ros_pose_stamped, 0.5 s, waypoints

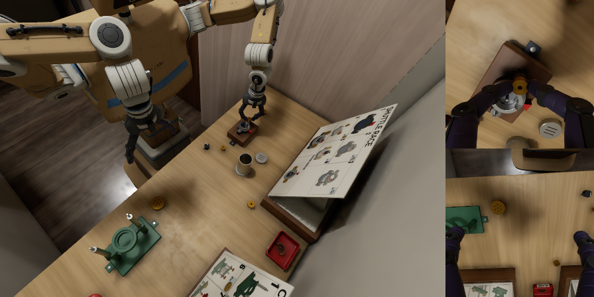R 368 -175 285, 0 0 -100, 0 100 0, 126, tips 0 -74 146, 0 74 147. L 398 256 85, -1 -1 -100, 75 66 -1, 14, tips 0 16 146, 0 -15 146. Base. Camera 736 -299 832, -35 41 -85, 70 71 6
right_pose: {position: {x: 0.3680, y: -0.1753, z: 0.2852}, orientation: {x: 0.000, y: -1.000, z: 0.001, w: 0.001}}
right_gripper: {position: 0.1261}
right_thumb: {thumb_x: 0.0000, thumb_y: -0.0744, thumb_z: 0.1461}
right_index: {index_x: 0.0000, index_y: 0.0736, index_z: 0.1467}
left_pose: {position: {x: 0.3981, y: 0.2559, z: 0.0850}, orientation: {x: -0.409, y: -0.912, z: 0.004, w: 0.002}}
left_gripper: {position: 0.0144}
left_thumb: {thumb_x: 0.0000, thumb_y: 0.0161, thumb_z: 0.1455}
left_index: {index_x: 0.0000, index_y: -0.0150, index_z: 0.1461}
base: {forward: 0.0000, left: 0.0000, turn_left: 0.000}

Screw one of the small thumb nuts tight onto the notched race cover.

right_pose: {position: {x: 0.3681, y: -0.1761, z: 0.2850}, orientation: {x: 0.000, y: -1.000, z: 0.000, w: 0.001}}
left_pose: {position: {x: 0.3985, y: 0.2556, z: 0.0860}, orientation: {x: -0.830, y: -0.557, z: 0.002, w: -0.002}}
left_gripper: {position: 0.0003}
left_thumb: {thumb_x: 0.0000, thumb_y: 0.0054, thumb_z: 0.1415}
left_index: {index_x: 0.0000, index_y: 0.0000, index_z: 0.1397}
